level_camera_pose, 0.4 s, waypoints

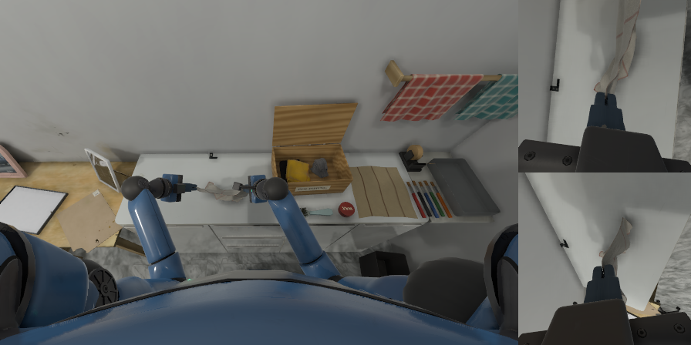R -47 697 363, -42 79 44, 7 51 -86, 2. L -265 695 366, 43 79 44, -7 51 -86, 2. Base. Head 0 58. Camera 882, 0 85 53, 100 0 0
R488674341458579544507551414002 L434674342543579544493551414002 B500500500 E500500

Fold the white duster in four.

R488662340454571553500560420003 L434661340548571553499560420003
